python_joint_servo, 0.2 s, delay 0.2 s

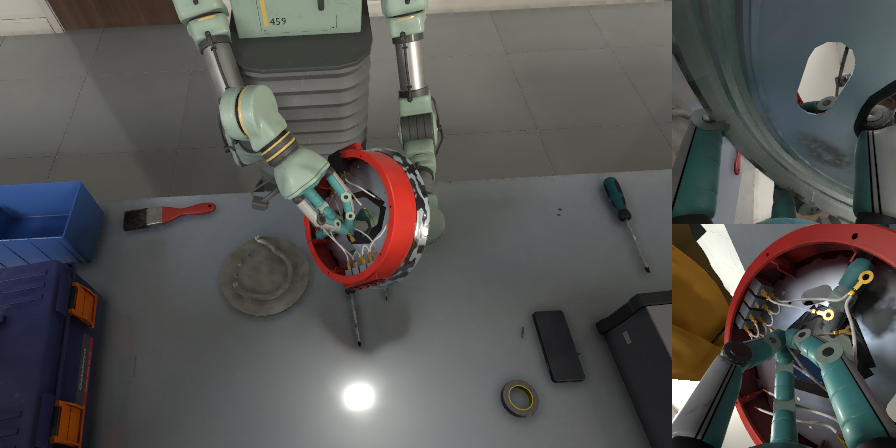R joints 45 -14 -13 104 155 130 10, 589 68 1024, 51 58 -64, -84 49 -23, 0, tips 0 -4 148, 5 4 149, -5 4 148. L joints 26 9 -10 75 -88 80 -94, 560 18 936, 22 -94 25, 20 29 94, 19, tips 0 22 138, 13 -9 139, -13 -8 138. Torso joints 355. Camera 994 50 1664, -54 1 -84, 5 100 -2
right.servo_j([0.783, -0.250, -0.226, 1.819, 2.707, 2.271, 0.182])
right.gripper.move(0.000)
right.move_thumb(0.000, -0.004, 0.148)
right.move_index(0.005, 0.004, 0.149)
right.move_middle(-0.005, 0.004, 0.148)
left.servo_j([0.454, 0.158, -0.178, 1.302, -1.542, 1.403, -1.640])
left.gripper.move(0.019)
left.move_thumb(0.000, 0.022, 0.138)
left.move_index(0.013, -0.009, 0.139)
left.move_middle(-0.013, -0.008, 0.138)
torso.move(0.355)

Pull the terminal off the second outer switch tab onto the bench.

right.servo_j([0.846, -0.168, -0.224, 1.875, 2.728, 2.403, 0.170])
right.gripper.move(0.069)
right.move_thumb(0.000, 0.036, 0.111)
right.move_index(-0.040, -0.024, 0.090)
right.move_middle(0.039, -0.023, 0.092)
left.servo_j([0.457, 0.164, -0.184, 1.310, -1.549, 1.399, -1.627])
left.gripper.move(0.005)
left.move_thumb(0.000, -0.003, 0.128)
left.move_index(-0.006, 0.017, 0.122)
left.move_middle(0.006, 0.016, 0.121)
